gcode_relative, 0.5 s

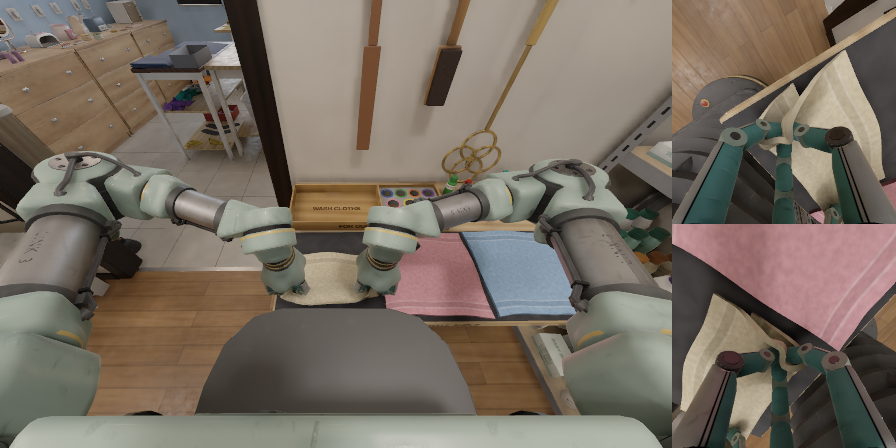R 344 -85 37, 8 0 -100, -100 -1 -8, 1, tips 0 -9 143, 7 4 142, -7 -2 141. L 343 106 38, 9 0 -100, 100 0 9, 2, tips 0 10 144, 8 -4 143, -7 -4 143. Base. Head 0 49. Camera 104 0 541, 66 0 -75, 0 -100 0

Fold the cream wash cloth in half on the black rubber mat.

T1 G91 G1 X1.6 Y-0.6 Z4.0 A0.0 B0.0 C0.0 S19.4
T2 G91 G1 X1.2 Y0.4 Z4.0 A0.0 B0.0 C0.0 S21.3
